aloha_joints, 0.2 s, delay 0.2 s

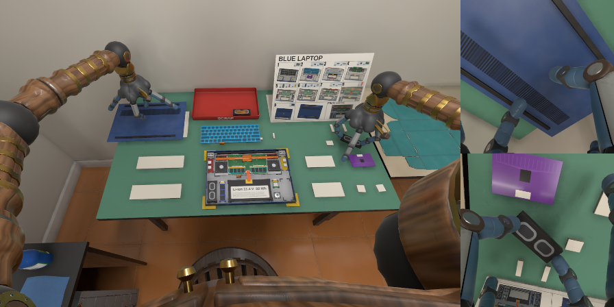R joints 84 79 -107 95 74 -78 -33, 548 -629 60, -6 -7 -100, 66 75 -9, 72, tips 0 -46 178, 117 0 177, 0 46 178, -115 0 177. L joints 30 76 -95 58 80 -79 21, 854 257 78, 0 1 -100, -99 14 0, 54, tips 0 37 179, 146 0 157, 0 -37 178, -146 0 157. Torso joints 387. Base. Head -10 58. Camera 106 -15 816, 52 -9 -85, -17 -98 0
[0.515, 1.324, -1.650, 1.004, 1.390, -1.376, 0.374, 0.28, 0.000, 0.037, 0.179, 0.146, 0.000, 0.157, 0.000, -0.037, 0.178, -0.146, 0.000, 0.157, 1.462, 1.374, -1.867, 1.661, 1.285, -1.370, -0.576, 0.37, 0.000, -0.046, 0.178, 0.117, 0.000, 0.177, 0.000, 0.046, 0.178, -0.115, 0.000, 0.177, 0.387, 0.000, 0.000, 0.000, -0.175, 1.013]

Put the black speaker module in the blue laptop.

[0.514, 1.324, -1.651, 1.002, 1.390, -1.375, 0.374, 0.28, 0.000, 0.037, 0.179, 0.146, 0.000, 0.158, 0.000, -0.038, 0.179, -0.146, 0.000, 0.158, 1.508, 1.342, -1.886, 1.876, 1.251, -1.422, -0.163, 0.29, 0.000, -0.026, 0.171, 0.116, 0.000, 0.177, 0.000, 0.018, 0.167, -0.116, 0.000, 0.176, 0.387, 0.000, 0.000, 0.000, -0.175, 1.013]
